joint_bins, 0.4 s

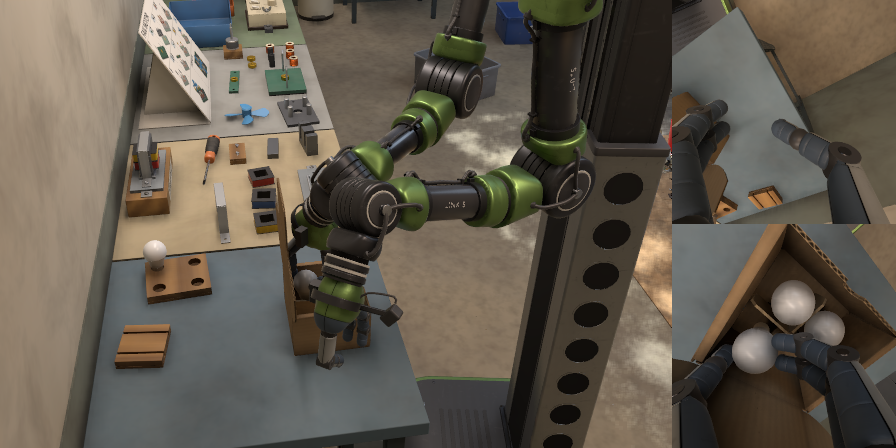R joints -59 16 75 -37 -91 -87, 385 173 906, -2 7 -100, -82 56 6, 37, tips 0 -57 146, 12 -3 139, -12 -3 139. L joints 33 -17 123 -22 -71 -144, 340 430 978, 4 0 -100, 39 92 2, 42, tips 0 -3 138, 12 -62 147, -12 -62 147. Torso joints 768. Base. Camera 304 1170 1734, 4 -82 -57, -100 -5 -1

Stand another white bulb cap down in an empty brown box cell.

128 129 119 128 135 133 46 128 128 128 128 128 128 128 128 128 128 128 128 128 128 128 85 128 128 128 128 128 128 128 128 128 128 128 128 128
